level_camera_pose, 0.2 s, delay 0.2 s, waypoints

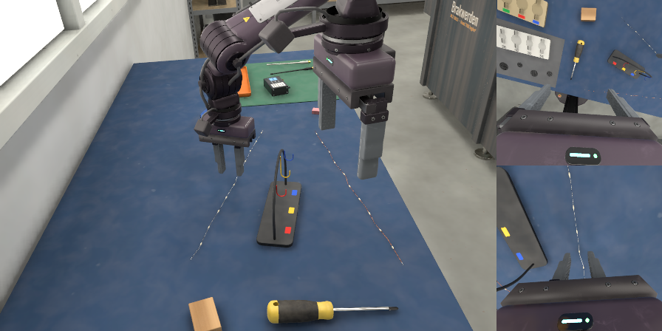R -74 527 788, 0 100 -1, -94 1 34, 33. L 101 276 456, 0 100 0, -22 0 97, 110. Camera 1428, -4 55 83, 100 7 0
R482632447500600499406501534033 L525569364500600500478500597110

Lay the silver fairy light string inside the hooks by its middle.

R482633447500600500406500534033
